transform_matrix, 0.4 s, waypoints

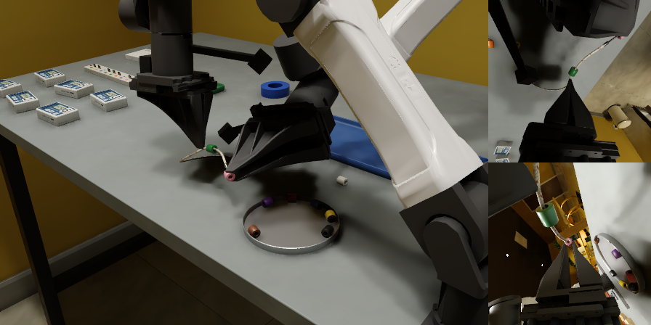R 360 294 67, -24 94 -24, -18 -28 -94, 11. L 456 263 72, -5 14 -99, -17 97 15, 0. Camera -32 698 358, 61 -65 -45, -75 -66 -5
right matrix: 0.956 -0.176 -0.235 0.360 0.180 -0.280 0.943 0.294 -0.232 -0.944 -0.236 0.067; gripper: 0.011
left matrix: -0.985 -0.165 -0.054 0.456 -0.171 0.975 0.142 0.263 0.029 0.149 -0.988 0.072; gripper: 0.000

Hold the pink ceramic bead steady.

right matrix: 0.954 -0.181 -0.240 0.362 0.184 -0.278 0.943 0.292 -0.237 -0.943 -0.232 0.068; gripper: 0.009
left matrix: -0.985 -0.164 -0.052 0.455 -0.170 0.975 0.142 0.263 0.028 0.149 -0.988 0.072
